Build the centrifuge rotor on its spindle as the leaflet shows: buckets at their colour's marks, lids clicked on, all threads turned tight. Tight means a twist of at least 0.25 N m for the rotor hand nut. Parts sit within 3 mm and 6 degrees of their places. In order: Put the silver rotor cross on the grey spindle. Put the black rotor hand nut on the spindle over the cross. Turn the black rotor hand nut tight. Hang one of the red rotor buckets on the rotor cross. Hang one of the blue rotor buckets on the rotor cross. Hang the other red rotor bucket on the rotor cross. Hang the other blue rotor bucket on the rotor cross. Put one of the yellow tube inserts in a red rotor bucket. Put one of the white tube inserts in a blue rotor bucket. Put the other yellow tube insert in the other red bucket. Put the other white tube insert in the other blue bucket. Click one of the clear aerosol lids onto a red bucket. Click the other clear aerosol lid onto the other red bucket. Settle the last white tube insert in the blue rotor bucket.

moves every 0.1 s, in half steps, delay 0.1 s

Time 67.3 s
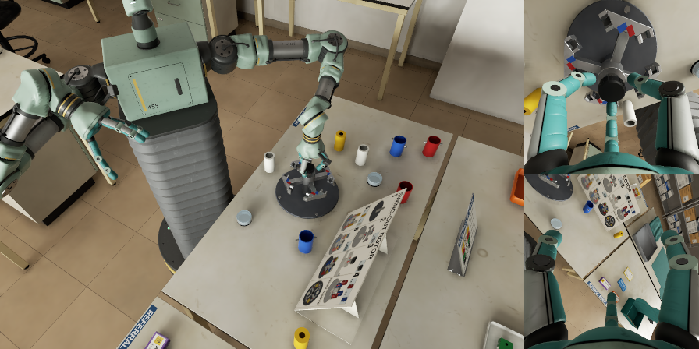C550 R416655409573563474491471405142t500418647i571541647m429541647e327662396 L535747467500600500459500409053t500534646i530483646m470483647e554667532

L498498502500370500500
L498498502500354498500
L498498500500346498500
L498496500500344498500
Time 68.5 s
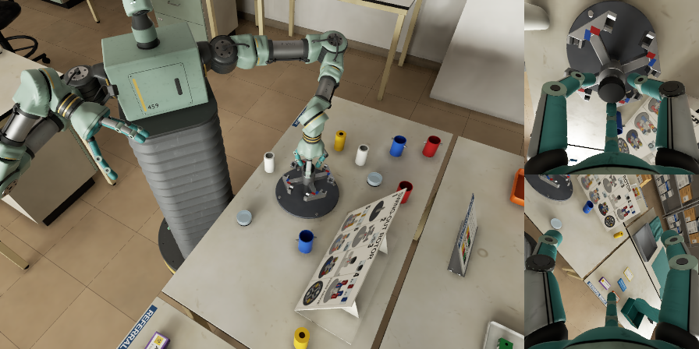C550 R416655409573563474491471405142t500418647i571541647m429541647e327662396 L535747467500600500590500545053t500534646i530483646m470483646e554667532

L498498502500344500500
L498498502500344500500
L498496502500344500500
L498496502500344500500
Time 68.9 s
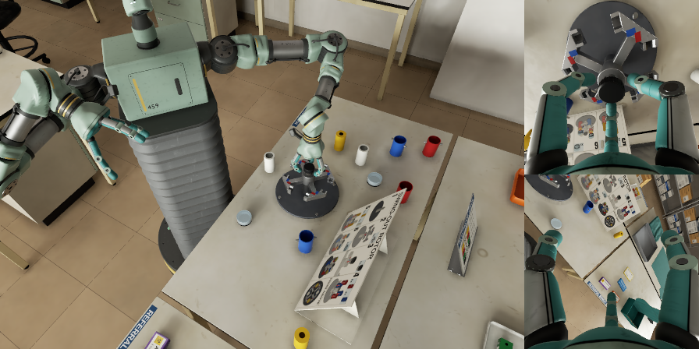C550 R416655409573563474491471405142t500418647i571541647m429541647e327662396 L535747467500600500522500598053t500534646i530483646m470483646e554667532

L498496502500342500500
L498498500500348500500t500492500i493504500m507504500e503496490
L498498500500358500500t500498499i497502499m503502499
L498496500500380500500t500489497i485509495m515509495
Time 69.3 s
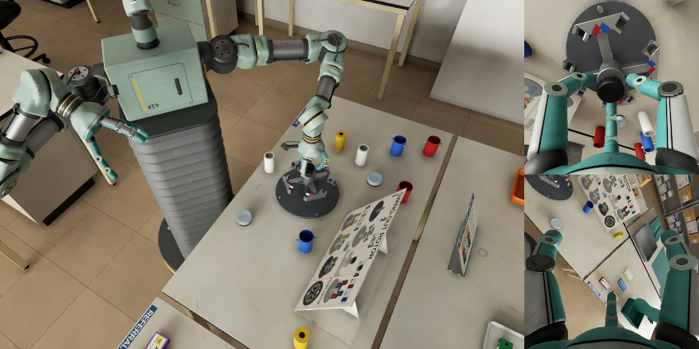C550 R416655409573563474491471405142t500418647i571541647m429541647e327662396 L535747467500600500439500579046t500531646i527484647m473484647e554667532

L498496502500406500500t500496500i496502500m504502500
L498498504500436500500t500498501
Lt500497499i493503498m506504498
Lt500486494i479511489m519513489
